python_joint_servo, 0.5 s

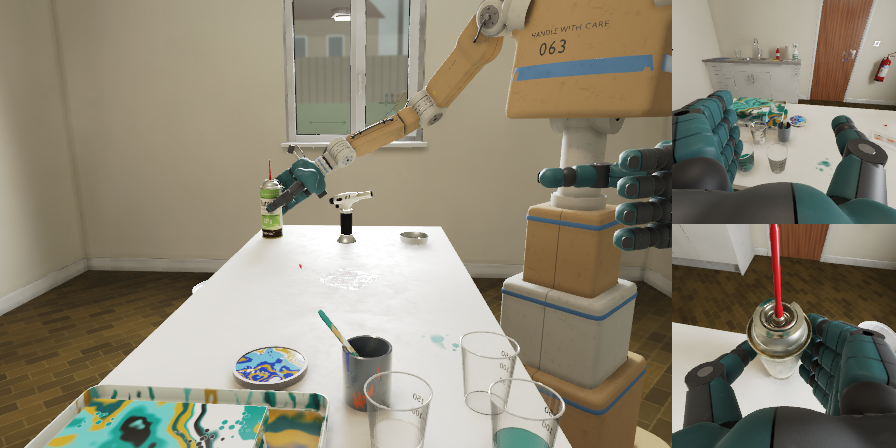R joints -10 48 74 8 -23 143, 454 -737 110, 66 -47 -59, -58 -82 0, 63, tips 0 -52 180, 43 37 184, 14 37 184, -14 37 184, -43 37 184. L joints 4 28 86 111 -38 7, 621 265 280, 80 -60 -7, -60 -80 2, 143, tips 0 86 181, 43 -82 184, 14 -82 184, -14 -82 184, -43 -82 184. Torso joints 643. Camera 1227 492 365, -62 -75 -22, -77 64 -1
right.servo_j([-0.176, 0.838, 1.286, 0.138, -0.398, 2.496])
right.gripper.move(0.063)
right.move_thumb(0.000, -0.052, 0.180)
right.move_index(0.043, 0.037, 0.184)
right.move_middle(0.014, 0.037, 0.184)
right.move_ring(-0.014, 0.037, 0.184)
right.move_little(-0.043, 0.037, 0.184)
left.servo_j([0.076, 0.487, 1.496, 1.940, -0.656, 0.116])
left.gripper.move(0.143)
left.move_thumb(0.000, 0.086, 0.181)
left.move_index(0.043, -0.082, 0.184)
left.move_middle(0.014, -0.082, 0.184)
left.move_ring(-0.014, -0.082, 0.184)
left.move_little(-0.043, -0.082, 0.184)
torso.move(0.643)

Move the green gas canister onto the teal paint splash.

right.servo_j([-0.131, 0.813, 1.452, 0.196, -0.531, 2.360])
right.gripper.move(0.043)
right.move_thumb(0.000, -0.021, 0.174)
right.move_index(0.043, 0.024, 0.181)
right.move_middle(0.014, 0.023, 0.180)
right.move_ring(-0.014, 0.023, 0.180)
right.move_little(-0.043, 0.024, 0.181)
left.servo_j([0.077, 0.487, 1.495, 1.940, -0.657, 0.115])
left.gripper.move(0.112)
left.move_thumb(0.000, 0.070, 0.180)
left.move_index(0.043, -0.069, 0.184)
left.move_middle(0.014, -0.069, 0.184)
left.move_ring(-0.014, -0.069, 0.184)
left.move_little(-0.043, -0.069, 0.184)
